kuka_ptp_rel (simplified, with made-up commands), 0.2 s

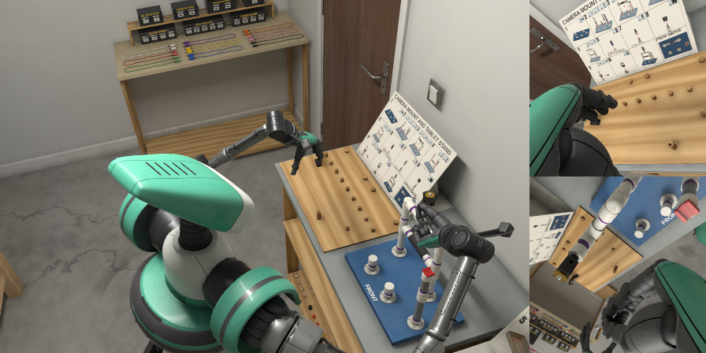R joints 51 66 -16 96 115 -82 138, 520 -267 415, 41 91 5, 3 5 -100, 0, tips 16 38 124, 24 53 126, 7 53 125, -10 43 56, -22 42 51. L joints 65 35 -37 109 43 -104 42, 533 156 308, 0 0 -100, -100 0 0, 96, tips 15 12 123, 21 -106 124, 4 -106 125, -12 -107 122, -28 -104 102. Torso joints 285. Base. Camera -278 -688 1298, 45 60 -66, 76 -65 -7

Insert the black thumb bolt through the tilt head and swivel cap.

R: PTP_REL {A1 0.01, A2 -0.84, A3 -0.57, A4 -1.80, A5 -0.58, A6 -0.21, A7 -1.59}
L: PTP_REL {A1 2.13, A2 -4.15, A3 0.36, A4 -3.95, A5 1.05, A6 1.43, A7 -0.21}
L: GRIP(89.4)
L: SET_thumb({thumb_x 0.0, thumb_y -9.0, thumb_z 1.0})
L: SET_index({index_x 0.0, index_y 9.0, index_z 1.0})
L: SET_middle({middle_x 0.0, middle_y 9.0, middle_z 0.0})
L: SET_ring({ring_x 0.0, ring_y 10.0, ring_z 0.0})
L: SET_little({little_x 0.0, little_y 7.0, little_z 4.0})
